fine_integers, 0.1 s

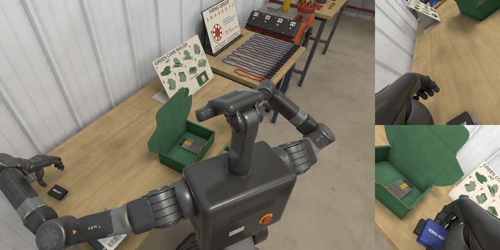R 440 -249 953, 6 6 -100, 71 70 9, 38, tips 13 16 124, 20 69 126, 4 70 126, -12 70 122, -28 65 109. L 432 579 927, 2 -2 -100, -67 74 -3, 72, tips 15 -3 124, 21 -90 125, 4 -90 125, -12 -91 122, -27 -91 109. Base. Camera -308 288 1796, 65 -27 -71, -38 -93 0
44033,-24899,95346,11906,28647,1248,3848,1328,1605,12425,1995,6937,12557,402,6970,12554,-1244,6971,12199,-2800,6479,10932,43201,57903,92660,-11297,29198,-445,7193,1480,-338,12404,2130,-9019,12527,405,-9043,12500,-1234,-9060,12192,-2745,-9055,10874,0,0,0

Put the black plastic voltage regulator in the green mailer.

44041,-24880,95373,11905,28650,1233,2375,1602,6003,10824,1981,4437,11722,442,5626,12119,-1166,6165,11994,-2795,6471,10931,43222,59778,92367,-11336,29229,-294,7164,1470,-402,12405,2134,-9052,12528,402,-9081,12498,-1238,-9042,12193,-2803,-9247,10800,-7,-20,-1
